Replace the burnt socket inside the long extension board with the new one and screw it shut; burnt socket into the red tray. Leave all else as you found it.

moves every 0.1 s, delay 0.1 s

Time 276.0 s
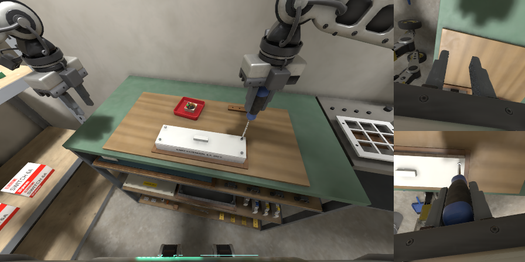C551 R539564323500600501599500488029e603519292 L417573333500600500520500598032e381516271 E500550

R500503500500557501500
R500503500500557501500e501495498
R500503500500557501500
R500503500500557500500
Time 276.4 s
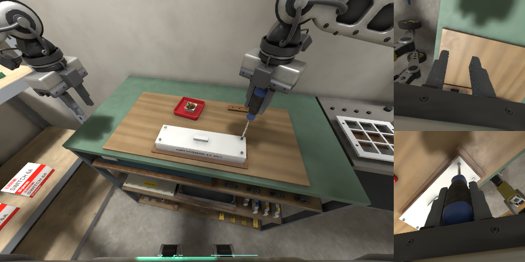C551 R539564323500600500558500418029e603517291 L417573333500600500520500598032e381516271 E500550

R500503500500557500500
R500503500500557500500
R500503500500557500500e500495499
R499503500500557500500
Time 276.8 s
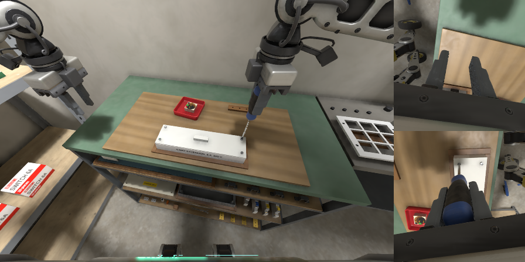C551 R539564323500600500479500402029e603515291 L417573333500600500520500598032e381516271 E500550

R499503500500557500500
R500503500500553501500e500494498
R500503500500534501500
R500503500500514500500
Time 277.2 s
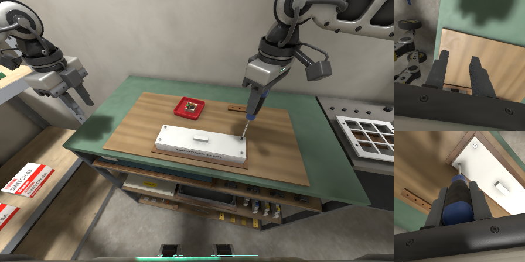C551 R539564323500600500417500445029e603513290 L417573333500600500520500598032e381516271 E500550

hold
hold
R500503500500516501500
R500503501500531501500
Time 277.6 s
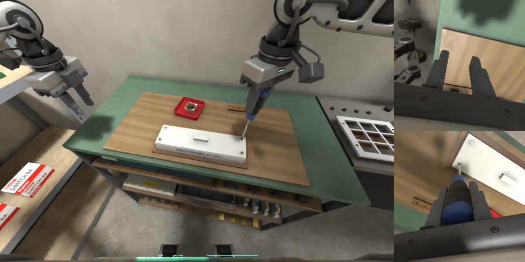C551 R539564323500600500413501451029e603513290 L417573333500600500520500598032e381516271 E500550

R500503501500537500500
R500503501500535500500
R500503500500522500500
R500503500500509501500
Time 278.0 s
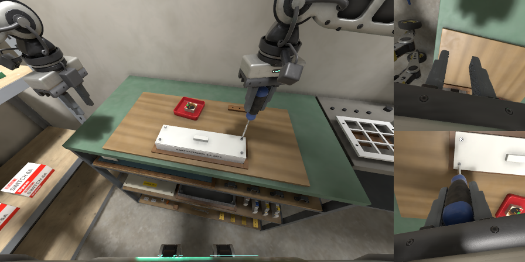C551 R539564323500600500400500498029e603512290 L417573333500600500520500598032e381516271 E500550

hold
hold
R500503501500521500500
R500503501500539500500
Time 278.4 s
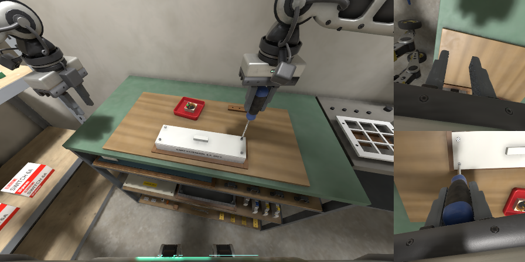C551 R539564323500600500400500504029e602512290 L417573333500600500520500598032e381516271 E500550

R501503500500530500500
hold
R500503500500504500500
hold
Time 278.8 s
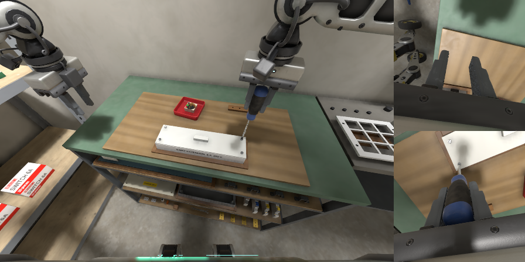C551 R539564323500600500407500536029e603511290 L417573333500600500520500598032e381516271 E500550

hold
R501503501500516501500
R501503501500528501500e500495498
R500503501500522500500
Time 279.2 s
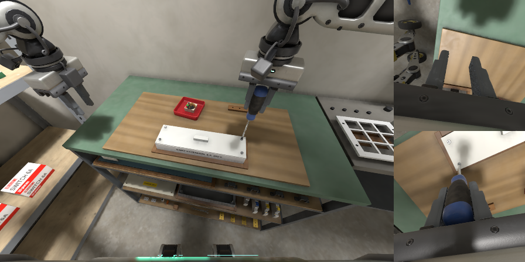C551 R539564323500600500413500549029e603510290 L417573333500600500520500598032e381516271 E500550

R500503500
hold
hold
R501501501500500500500
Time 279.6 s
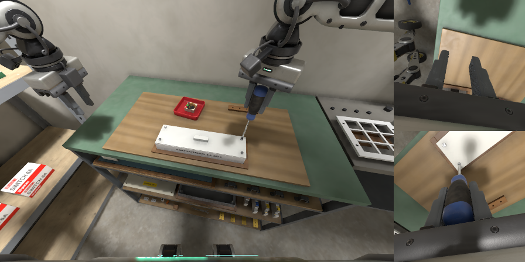C551 R539564323500600500419500558029e602509290 L417573333500600500520500598032e381516271 E500550

R500499501500498500500
R500496500
R500493500
R500490500
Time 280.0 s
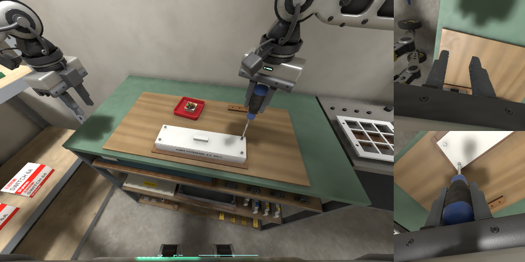C551 R539563323500600500418500557029e602509289 L417573333500600500520500598032e381516271 E500550

R500487499
R499482494500498500500
R497479487500495500500
R495486476500491500500
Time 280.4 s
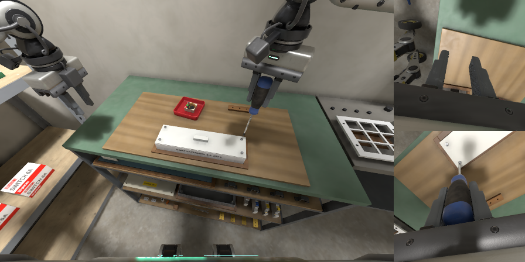C551 R538556321500600500416500554029e602506288 L417573333500600500520500598032e381516271 E500550

R494495469500489500500
R496500474499491500500
R497500484499490500500
R498500492500474500500
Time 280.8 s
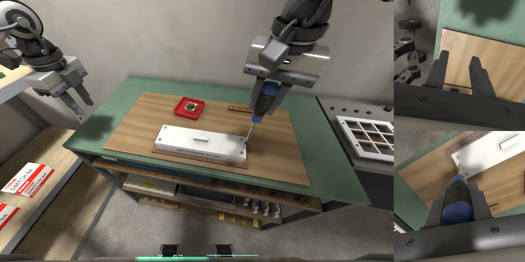C551 R536554310500600500409500541029e604505286 L417573333500600500520500598032e381516271 E500550

R499500497500456500500
R500500500500447500500e501506502
R500500501500444500500
R500500500500444500500
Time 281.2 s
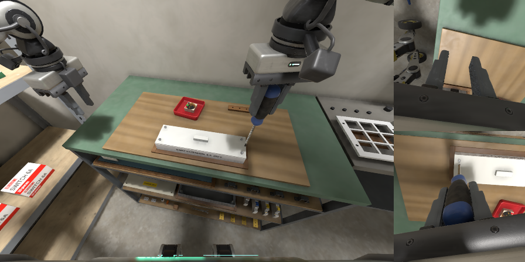C551 R536555310500600500405500469029e604508287 L417573333500600500520500598032e381516271 E500550

R500500500500444500500
R501500500500444500500e500506502
R500500500500444500500
R500500500500444500500
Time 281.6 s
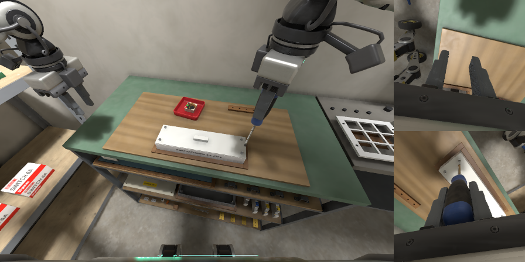C551 R536555310500600500459500409029e604512289 L417573333500600500520500598032e381516271 E500550

R500500500500444500500
R500500500500444500500
R500500500500444500500e499506502
R500500500500444499500
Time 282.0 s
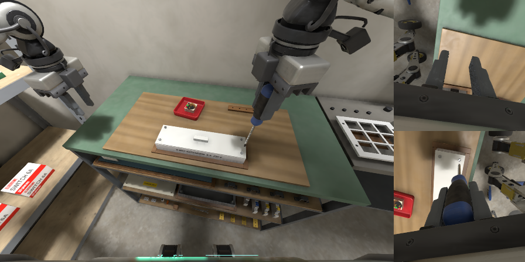C551 R536555310500600500540500408029e604515290 L417573333500600500520500598032e381516271 E500550

R500499500500448500500
R500500500500467500500
R500500500500488500500
hold
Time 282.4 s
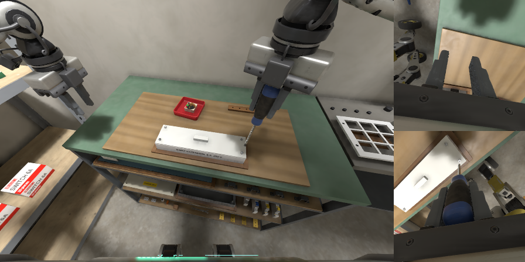C551 R536555310500600500579500439029e604517291 L417573333500600500520500598032e381516271 E500550

hold
R500509500
R500518500
R501519500
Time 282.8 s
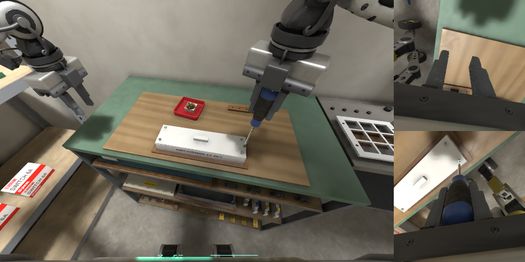C551 R536558310500600500579500439029e604519291 L417573333500600500520500598032e381516271 E500550

R501514500500502500500
R500511500500508500500e501501499
R500508499500518500500
R500505500500534500500
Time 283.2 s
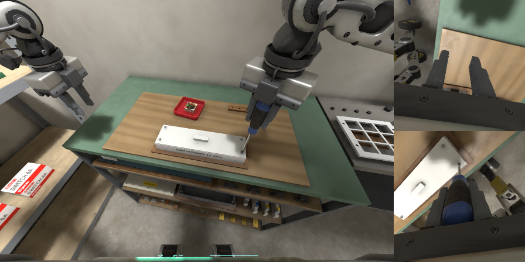C551 R536563310500600500570500429029e605521290 L417573333500600500520500598032e381516271 E500550

R500504500500548500500
R499504500500554500500
R499503500500556500500e500494499
R499503500500556500500
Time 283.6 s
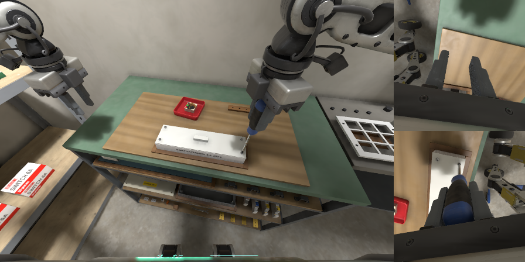C551 R536564310500600500502500400029e605519290 L417573333500600500520500598032e381516271 E500550

R500503500500556501500
R500503500500556501500
R499503500500556500500e500495499
R499503501500556500500
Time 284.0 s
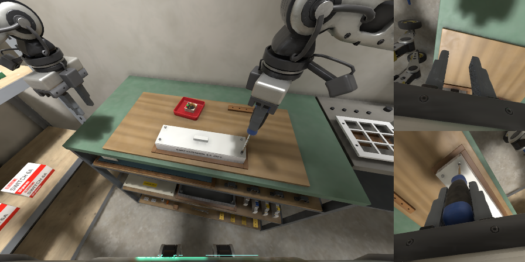C551 R536564310500600500428500431029e605517290 L417573333500600500520500598032e381516271 E500550

R499503501500556500500
R500503501500556501500
R500503501500556501500e501493497
R500503501500556500500
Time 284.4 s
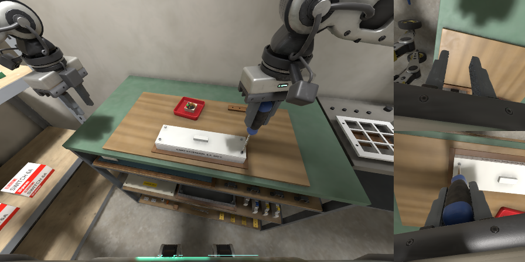C551 R536564310500600500400500507029e605514289 L417573333500600500520500598032e381516271 E500550

R499503501501556500500
R500503501501556500500
R500503501501552500500
R500503501500533500500
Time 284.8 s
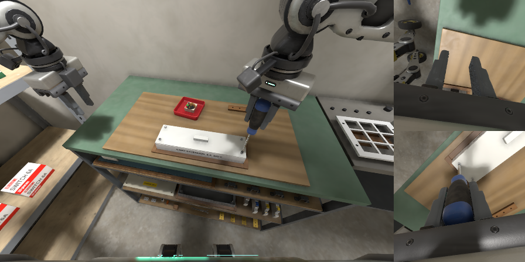C551 R536564310500600500436500577029e604512289 L417573333500600500520500598032e381516271 E500550

R500503501500513500500
hold
hold
R500499500501508501500
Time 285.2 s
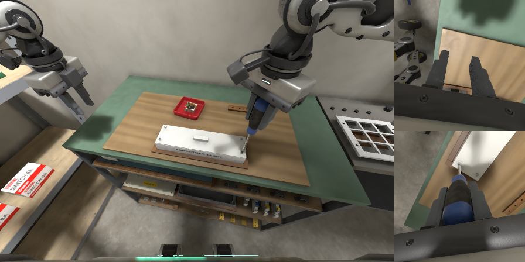C551 R536564310501600499445501584029e604512289 L417573333500600500520500598032e381516271 E500550

R500497500501511501500
R500496500500488500500
R500496500500460500500e500500500
R500498499500446500500e499502501
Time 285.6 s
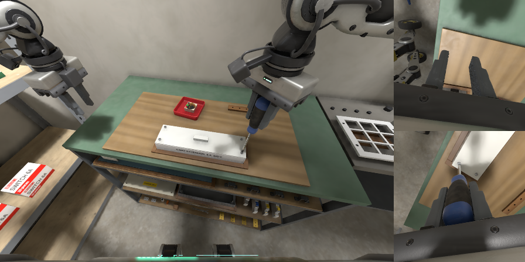C551 R536562310500600500430500572029e605511288 L417573333500600500520500598032e381516271 E500550

R500500499500444500500
R500500499500444500500
R500500500500444500500
R500500500500445500500
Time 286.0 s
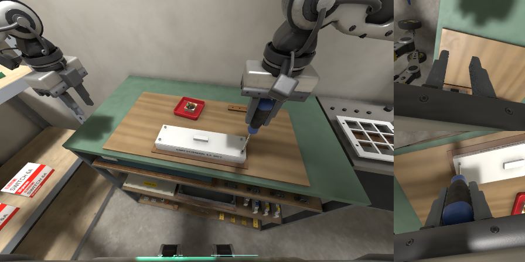C551 R536562309500600500400500497029e605514289 L417573333500600500520500598032e381516271 E500550

R500500500500445500500e500504501
R500500500500444500500
R500500500500444500500
R501500500500444500500
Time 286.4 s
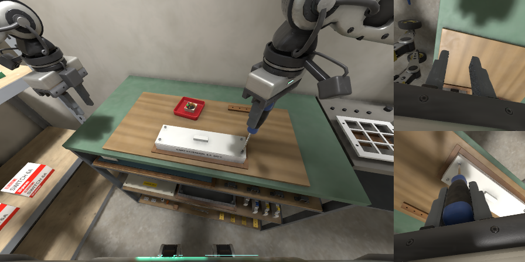C551 R536562310500600500435500424029e605517290 L417573333500600500520500598032e381516271 E500550

R501499500500444500500e501503500
R501500500500444500500
R500500500500444500500
R500500500499444500500
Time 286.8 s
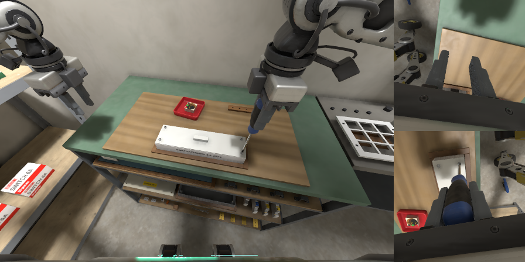C551 R536563310500600501512501401029e605519290 L417573333500600500520500598032e381516271 E500550

R500500500499444500500
R500500500500445500500e499503501
R500500500500445500500
R500499500500444500500
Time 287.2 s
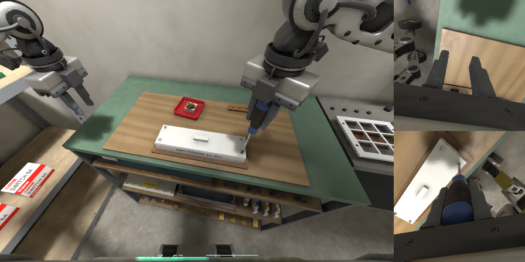C551 R536563310500600500581500442029e604521291 L417573333500600500520500598032e381516271 E500550

R500500501500444500500
R500500501500444500500
R500500500500444500500e498501501
R500500500500444500500
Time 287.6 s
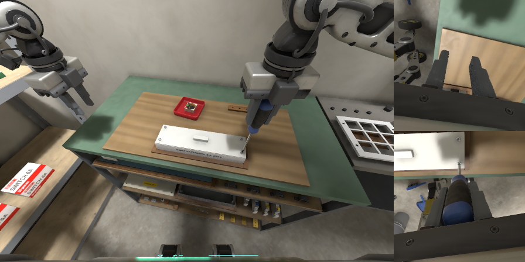C551 R536563310500600500598500521029e604524291 L417573333500600500520500598032e381516271 E500550

R500500500500447500500
R500503500500459500500
R500506500500477500500
R500505500500510500500
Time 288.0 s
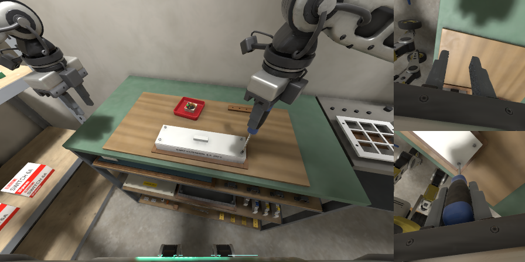C551 R536563310500600500569500572029e604526291 L417573333500600500520500598032e381516271 E500550

R500504500500540500500
R500504500500554500500
R500503500500557500500e502493498
R500503500500557500500
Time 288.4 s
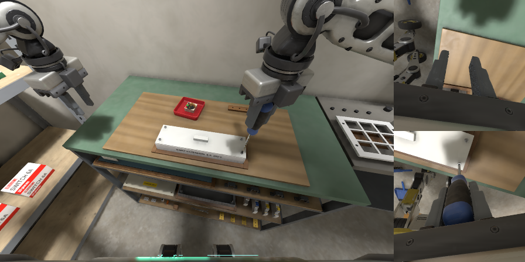C551 R536564310500600500599500512029e604524291 L417573333500600500520500598032e381516271 E500550

R501503500500557500500
R501503500500557500500
R500503499500557500500
R500503499500557500500
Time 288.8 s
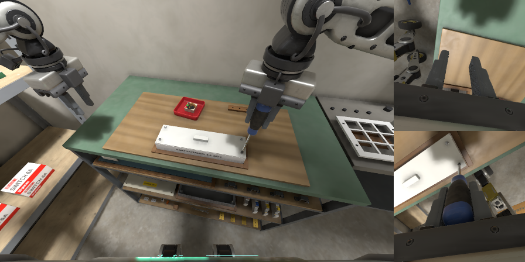C551 R536564310500600500576500435029e604523291 L417573333500600500520500598032e381516271 E500550

R500503500500557500500e502494498
R500503500499557500500
R500503500500557500500
R500503500500557500500
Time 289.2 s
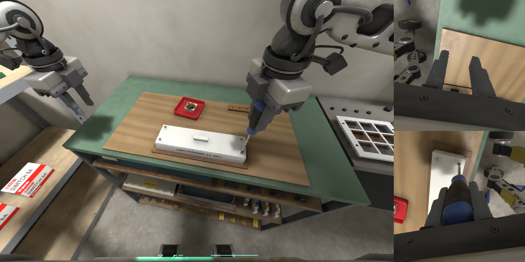C551 R536564310500600500503500400029e605520290 L417573333500600500520500598032e381516271 E500550

R500503500500557500500
R500503500500557500500e501493498
R500503500500557500500
R500503500500557500500
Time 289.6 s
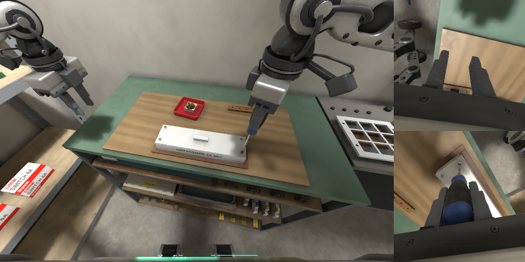C551 R536564310500600500429500430029e605518290 L417573333500600500520500598032e381516271 E500550

R500503500500557500500
R500503500500557500500
R500503501500557500500
R500503501500557500500e501493498
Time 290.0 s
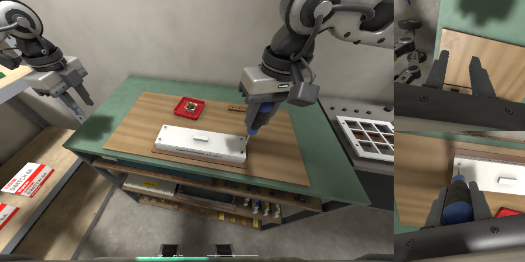C551 R536564310500600500400500505029e605516290 L417573333500600500520500598032e381516271 E500550

R500503501500558500500
R500503500500558500500
R501503500500553500500
R501503500500534500500
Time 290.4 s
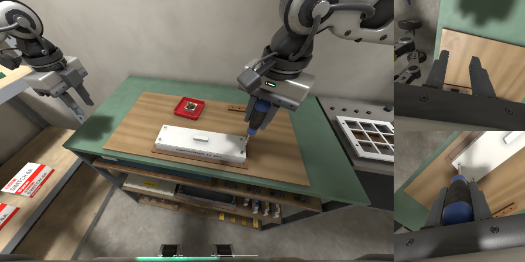C551 R536564310500600500435500576029e605514289 L417573333500600500520500598032e381516271 E500550

hold
R500503500500503500500
hold
R500502500500502500500
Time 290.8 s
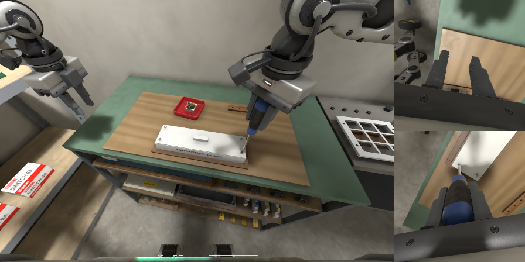C551 R536564310500600500444500583029e605513289 L417573333500600500520500598032e381516271 E500550

R500499500500509500500
R500497500500511500500
R500496500500488500500
R500497500500461500500e500500500
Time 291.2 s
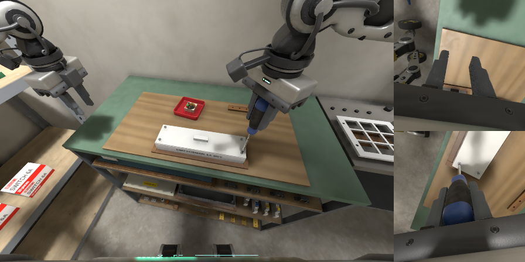C551 R536563310500600500445500583029e605513288 L417573333500600500520500598032e381516271 E500550

R500499500500447500500
R500500500500444500500
R500500499500444500500
R500499500500444500500
